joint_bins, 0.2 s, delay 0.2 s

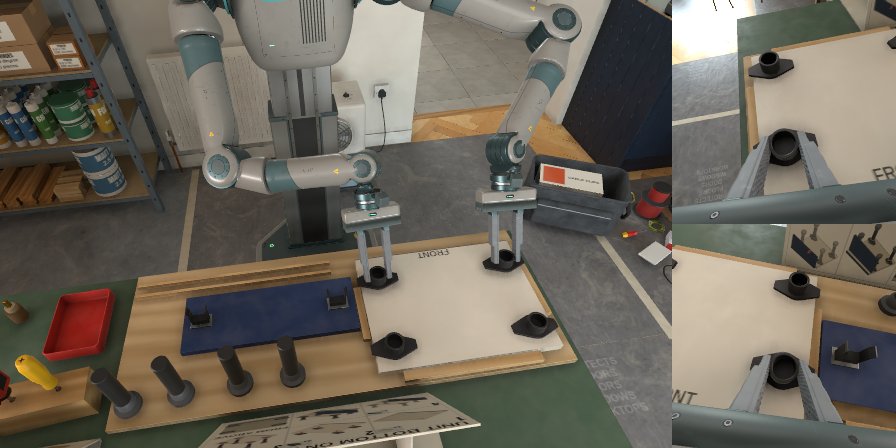R joints 43 0 -71 88 9 -90 -112, 621 121 914, 56 3 -83, 6 -100 0, 41. L joints 54 68 -88 106 32 -41 -118, 619 437 915, 59 -3 -81, -5 -100 0, 41. Torso joints 875. Base. Camera 1227 -32 1749, -68 7 -73, 13 99 -3

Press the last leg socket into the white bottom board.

127 127 127 122 127 133 128 2 125 125 128 123 126 132 129 61 128 128 128 128
